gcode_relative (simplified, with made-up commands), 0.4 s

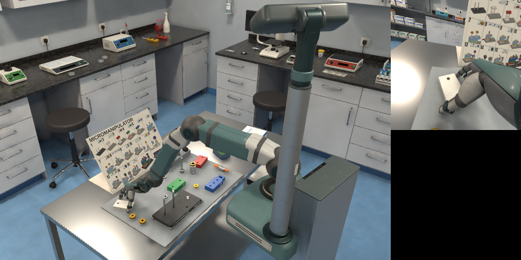R 694 269 23, 10 46 -88, 98 -21 0, 59, tips 15 -4 125, 16 97 126, 6 44 74. Base. Camera -471 875 1125, 65 -58 -49, -67 -74 0

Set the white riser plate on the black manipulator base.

G91 G1 X0.1 Y0.2 Z-0.2 A-3.6 B0.3 C3.6 S55.5
M100 (thumb) 0.0 4.2 0.1
M100 (index) 0.0 -4.2 0.0
